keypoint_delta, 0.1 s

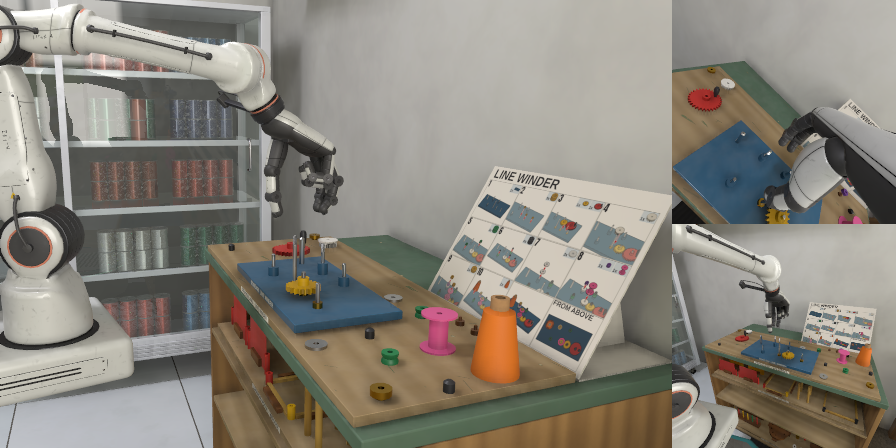R -69 203 1182, 0 100 -2, 83 1 56, 78, tips 22 18 177, 34 117 178, 9 116 178, -14 57 94, -31 55 85. Base. Camera 389, 0 20 98, 100 -2 0

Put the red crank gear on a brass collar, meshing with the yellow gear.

R494500553527501500471500508t500509500i500488500m500488500r500500500l500500500 B500500500
